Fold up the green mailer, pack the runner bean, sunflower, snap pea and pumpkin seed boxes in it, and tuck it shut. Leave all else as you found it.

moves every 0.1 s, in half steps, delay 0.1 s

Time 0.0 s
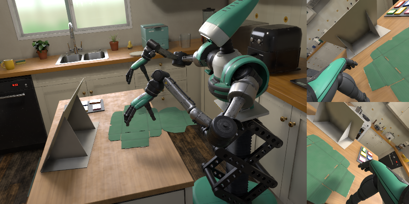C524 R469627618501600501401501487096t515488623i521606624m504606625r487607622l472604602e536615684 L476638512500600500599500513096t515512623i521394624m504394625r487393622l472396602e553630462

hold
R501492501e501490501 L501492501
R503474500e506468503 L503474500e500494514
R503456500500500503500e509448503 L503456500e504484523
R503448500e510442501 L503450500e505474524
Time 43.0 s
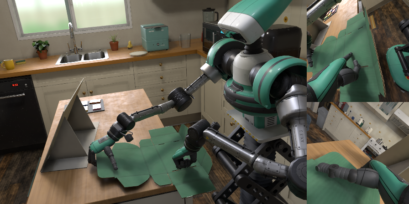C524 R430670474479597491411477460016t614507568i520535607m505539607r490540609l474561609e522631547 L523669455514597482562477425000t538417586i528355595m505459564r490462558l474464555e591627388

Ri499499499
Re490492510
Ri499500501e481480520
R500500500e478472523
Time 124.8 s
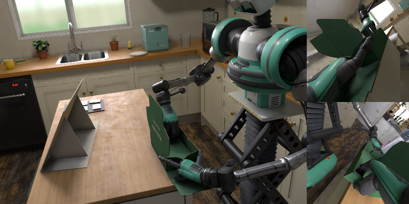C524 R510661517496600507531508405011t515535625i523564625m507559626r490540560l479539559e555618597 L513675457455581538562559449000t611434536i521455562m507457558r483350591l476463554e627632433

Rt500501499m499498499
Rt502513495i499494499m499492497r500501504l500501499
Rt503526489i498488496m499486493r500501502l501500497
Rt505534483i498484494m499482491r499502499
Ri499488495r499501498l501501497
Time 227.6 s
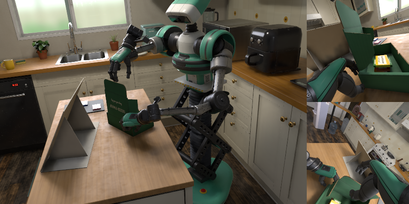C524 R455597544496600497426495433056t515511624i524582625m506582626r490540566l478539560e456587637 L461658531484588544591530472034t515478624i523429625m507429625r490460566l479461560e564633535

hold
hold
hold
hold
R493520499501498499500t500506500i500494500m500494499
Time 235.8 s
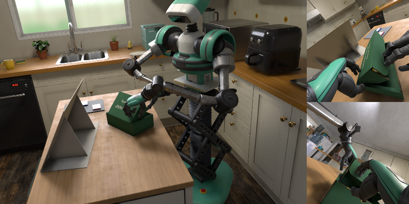C524 R478646568448555435465416458040t515519624i524576626m507572625r490541566l479539559e456620672 L467644540487598513597515479034t515478624i524428625m507429625r490460566l479461560e573630531

R497528497508500494500i500504500m500507502 L509514511491500489500
R494526497508500494500m500508501 L507514513493500487500
R493526496508502494500 L507516513494500486500i500510498
R494522495507502496500e500498494 L507516513495502487500
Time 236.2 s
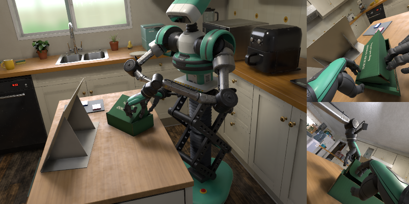C524 R479652569450560437462420454039t515519624i523574625m507572625r490541566l479539559e457622672 L468645541493600506598509481034t515478624i524427626m507429625r490460566l479461560e572630530

R496514496506500497500m500510502 L507514513497502489500i500510498
R503504506506500497500 L510514512497502489500i500510498
R515500517507500496500m500510502 L513516515498502490500
R523492522508500494500i501503501 L517516516497502489500i501507499
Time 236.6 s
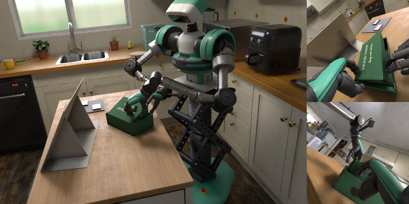C524 R481654571451563440460423451041t515519624i523576625m506574626r490541566l479539559e457622673 L469645543498600504598503482032t515478624i523432624m507429625r490460566l479461560e571629530

R522486523511500491500 L520516519495502487500
R508470518519502485500i501500500e487482507 L522516523495500487500i501501501
R490454510526502481500m500503501e478466506 L522518526495500487500i501499501
R483444506530500476500i500499499m500502500e475458506 L520520522494500486500i501497501
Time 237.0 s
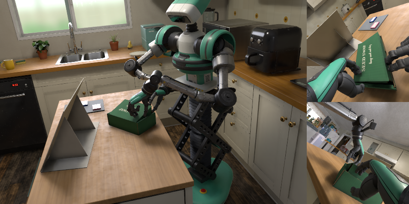C524 R484650576457573448453432443044t515519624i524577626m506579626r490541566l479539559e455619675 L473647547504600501598496482030t515478624i524436624m507429625r490460566l479461560e571629530

R482442508532498475500i499497499m500497499e476456505 L516520518494500489500i501496501
R483440506530500476500i499497500m500494499e477456498 L510518512i500495501
R482442508530500476500m500495499e481456494 L509520508i500495501m500499501
R483444506530500476500e483456489 L506522505501500496500i500494501
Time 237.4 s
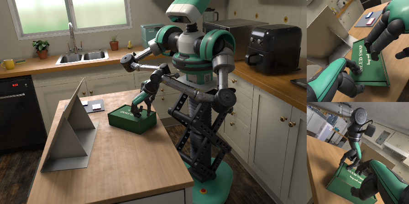C524 R481638578472590466443456431042t515519624i524575625m506577626r490541566l479539559e450609675 L476649550508600497598491483031t515478624i524434625m506430624r490460566l479461560e572630531

R483448506529500478500 L504524504
R489466503519498485500m500499500 Li501493502m500498502
L506520503i501492502
L506506503i501491502m500497502
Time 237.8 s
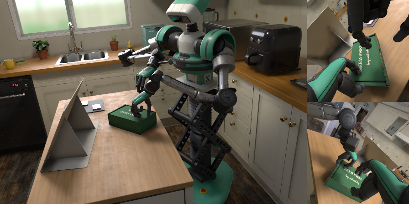C524 R479630580485597481439476425041t515519624i524574626m506575625r490541566l479539559e448604674 L476649550508600497598492483031t515478624i523434624m506430624r490460566l479461560e572630531

L508488500i502490502m501497502
L524466487501502499500i502491502m501498502
L543446466502504504500i500498500m501500500
L559440454503504508500i499504499m500501499
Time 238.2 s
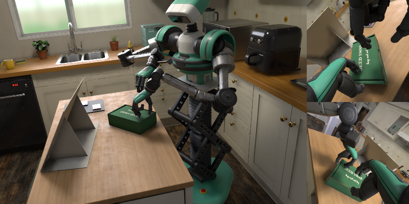C524 R478630580485597481439476425040t515519624i524574626m506574626r490541566l479539559e448604674 L480644548509600498598491482038t515478624i525423627m507427627r490460566l479461560e576627528

L565442451502504510500i499506499m500502499
L562448454502502507500
L553458462502502507500
L535472472e544476492
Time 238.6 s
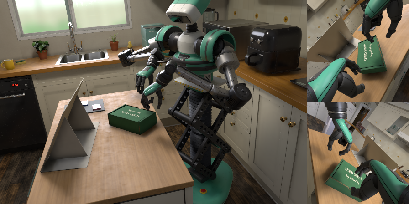C524 R479630580485597481439476425040t515519624i524574626m506574626r490541566l479539559e448604674 L493633538502600499598498480034t515478624i524429626m507429626r490460566l479461560e590621524

L519484482501502501500e525482494
L510490493
hold
L501498499
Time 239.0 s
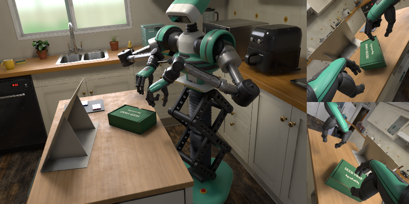C524 R478630580485597481439476425040t515519624i524574626m506574626r490541566l479539559e448604674 L497629535500600500598500479034t515478624i524429626m507429626r490460566l479461560e594619523

hold
hold
hold
hold
